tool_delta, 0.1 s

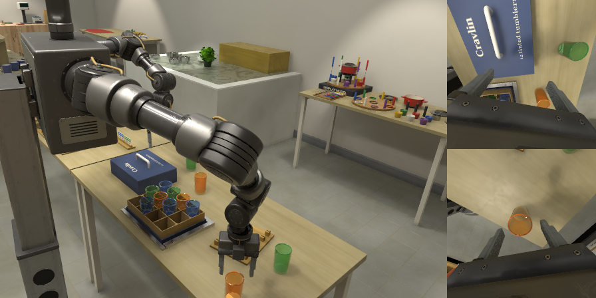R 70 737 784, -1 100 0, 100 1 -6, 76. L -246 659 1486, 0 100 0, 93 0 37, 110. Base. Camera 1654, 2 41 91, 100 -4 0

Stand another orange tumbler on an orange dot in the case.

R498498510499501500500 L500500500 B500500500
